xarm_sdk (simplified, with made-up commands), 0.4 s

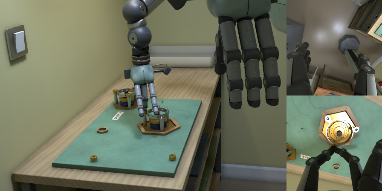R 462 -297 94, 0 -1 -100, -6 100 -1, 0, tips 0 -8 144, 23 104 127, 0 6 146, -23 104 128. L 378 413 382, 0 0 -100, 0 -100 0, 126, tips 0 76 145, 23 -74 147, 0 -74 147, -23 -74 147. Base. Camera 543 924 540, -6 -95 -32, -99 9 -6
right.set_servo_cartesian([461.5, -297.1, 93.9, -179.3, -0.1, -176.3])
right.set_gripper_position(0)
right.move_thumb(0.0, -8.1, 144.2)
right.move_index(23.0, 104.4, 127.5)
right.move_middle(0.0, 5.5, 146.1)
right.move_ring(-23.0, 104.4, 127.5)
left.set_servo_cartesian([378.1, 412.6, 382.3, 179.9, 0.1, 0.0])
left.set_gripper_position(850)
left.move_thumb(0.0, 75.7, 144.9)
left.move_index(23.0, -74.1, 146.5)
left.move_middle(0.0, -74.1, 146.5)
left.move_ring(-23.0, -74.1, 146.5)
base.move(0.0, 0.0, 0.0)

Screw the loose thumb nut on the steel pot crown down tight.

right.set_servo_cartesian([462.5, -296.5, 85.3, -179.5, 0.0, -231.1])
right.move_thumb(0.0, -6.1, 144.0)
right.move_index(23.0, 106.1, 125.7)
right.move_middle(0.0, 3.6, 146.2)
right.move_ring(-23.0, 105.0, 126.9)
left.set_servo_cartesian([379.2, 412.1, 382.2, 179.9, 0.1, 0.0])
base.move(0.0, 0.1, 0.0)
